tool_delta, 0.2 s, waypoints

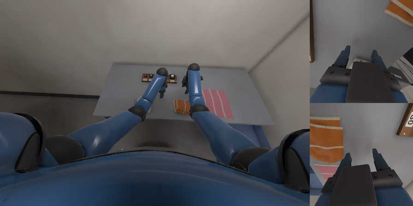R 261 714 545, 0 100 0, -20 0 98, 66. L 47 714 503, 0 100 0, 19 0 -98, 66. Base. Camera 1586, 0 87 50, 100 0 0

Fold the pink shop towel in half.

R500500500 L500500500 B500498499
